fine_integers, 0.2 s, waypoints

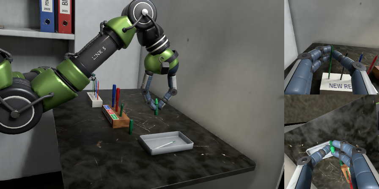R 591 -161 960, 0 0 -100, -98 20 0, 0, tips 0 -9 146, 12 10 147, -12 5 145. L 493 477 878, 100 9 0, 9 -100 0, 0, tips 0 8 145, 12 -9 146, -12 -9 147. Base. Camera 347 -709 1161, 33 90 -29, 94 -31 9
59129,-16063,95986,-19821,24350,-24,0,0,-906,14571,1151,1007,14690,-1152,509,14537,49265,47680,87820,-21785,-1006,-21753,28,0,849,14527,1152,-879,14642,-1151,-899,14654,0,0,0

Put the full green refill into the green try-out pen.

59131,-16066,95986,-19817,24346,-12,0,0,-569,14372,1151,462,14455,-1152,539,14550,49241,47578,89223,-21800,-1013,-21745,59,0,563,14451,1151,-572,14565,-1151,-675,14564,0,-15,-1
